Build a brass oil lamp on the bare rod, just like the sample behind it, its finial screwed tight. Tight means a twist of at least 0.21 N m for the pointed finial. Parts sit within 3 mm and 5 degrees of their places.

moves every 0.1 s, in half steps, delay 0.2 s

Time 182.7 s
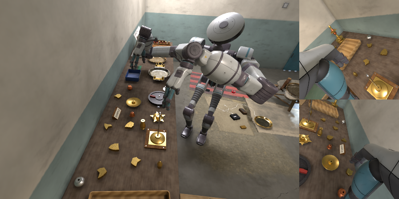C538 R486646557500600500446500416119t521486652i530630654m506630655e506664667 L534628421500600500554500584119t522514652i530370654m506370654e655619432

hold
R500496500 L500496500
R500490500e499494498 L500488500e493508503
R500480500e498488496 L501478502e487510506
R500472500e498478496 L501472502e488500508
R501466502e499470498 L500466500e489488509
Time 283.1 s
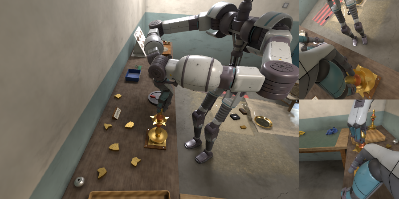C538 R539653469556581482468501405029t521524653i522592655m509554593e521593616 L522645420471593476431462439021t522466653i534425655m509423655e619571382

L499500489497616499500e500484500
L499498494497582499500
L501498497497534499500
hold
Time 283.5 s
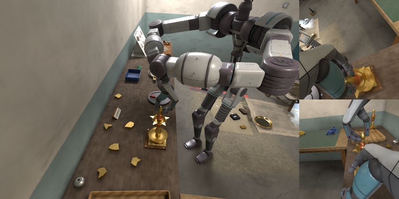C538 R539653469556581482468501405029t521524653i522592655m509554593e521592616 L522645419463593506408462511021t522466653i534425655m509423655e619568382

hold
hold
hold
hold
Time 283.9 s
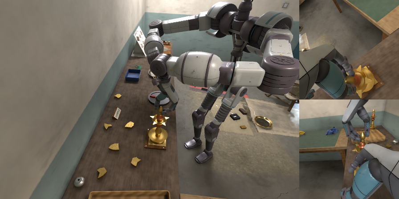C538 R539653469556581482468501405029t521524653i522592655m509554593e521593616 L522645419464593507409463518021t522466653i534425655m509423655e619568382

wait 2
Lt499490498i499504499m499504499
Lt500498500i500501500m500501500
L503498501500498500500t500501500i500499500m500499500
hold
L501498502500496500500i500499500m500499500
L501498502500488500500t500500499i500499500m500499500
L500500504500448500500t500503500i500496500m500496500
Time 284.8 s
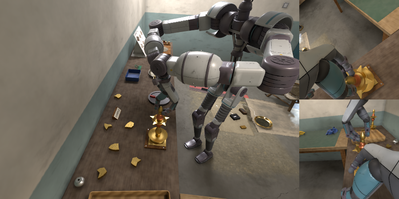C538 R539653469556581482468501405029t521524653i522592655m509554593e521593616 L523645419463593507409463517025t522468654i534424655m509422655e619568382

L500500509500406500500t500506500i500490500m500493500e495512503
L499500512500386500500t500504500i499491500e498510501
L496500511500384500500t500501500i499495500e502510499
L493500510502384499500t500498500e507510497
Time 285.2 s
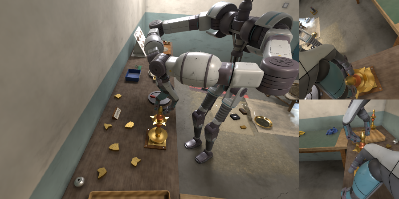C538 R539653469556581482468501405029t521524653i522592655m509554593e521593616 L523645420464593488411462473035t522472653i534417655m509416655e618570383

L493500508503382501500t500497500e515508493
L491500504503384501500e520506491
L490498502501388502500e521502488
L489502501501390502500e525500486
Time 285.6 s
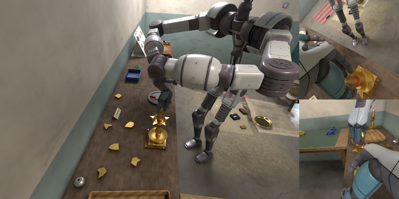C538 R539653469556581482467501405029t521524653i522592655m509554593e521592616 L522645421486593465465462414036t522470653i533414655m509415655e620572382

L490502498501392502500e526496486
L489496496501396502500e526492486
L490500493501400502500e526492486
L492502493501402502500e525492488
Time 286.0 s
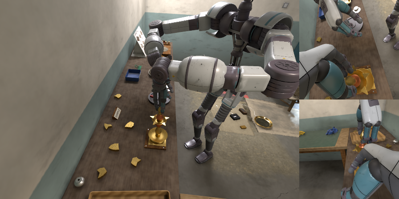C538 R539653469556581481467501405029t521524653i522592655m509554593e521593616 L521645421517592465539461416035t522470653i533414655m509414655e624571380

L494498492501404502500e525488488
L495498489499404503500e522488490
L499504489498402501500e518492492
L498498490499402503500e516502492
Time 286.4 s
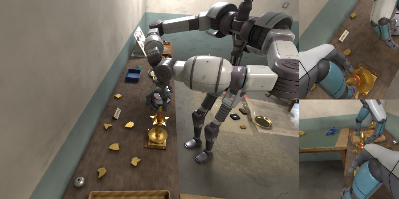C538 R539653469556581481467501405029t521524653i522592655m509554593e521593616 L521645421536592486585462464035t522470653i533414655m509414655e628569378

L499498489499402503500
L504504489500402500500
L502498490500402500500
L505500491499402498500e493496503
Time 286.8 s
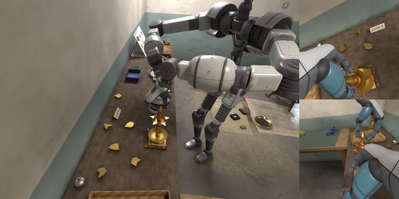C538 R539654469556581482468501405029t521524653i522592655m509554593e521593616 L520645420536593513587462531035t522470653i533414655m509414655e631569377

L508502494499400498500e487496506
L508500494497396499500e485500507
L509500496497394499500e480506509
L512502497499394498500e476510511
